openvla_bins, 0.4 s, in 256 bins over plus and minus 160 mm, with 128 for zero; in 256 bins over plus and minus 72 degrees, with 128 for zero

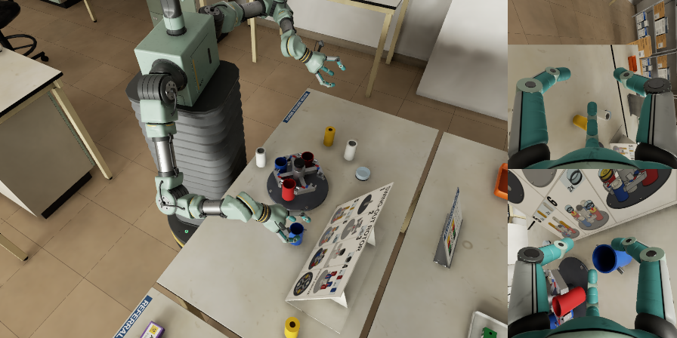R 153 193 1194, 78 33 53, -62 55 56, 64, tips 0 -40 147, 35 20 146, -35 20 146. L 353 -408 1510, 84 40 37, 53 -49 -69, 72, tips 0 44 147, 38 -22 147, -38 -22 146. Base. Camera 1159, -4 -63 -78

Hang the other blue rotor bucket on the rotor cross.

128 132 133 128 128 128 75 128 138 128 120 123 128 136 123 128 128 128 128 128 128 128 129 128 128 128 128 128 128 128 128 128 128 128 128
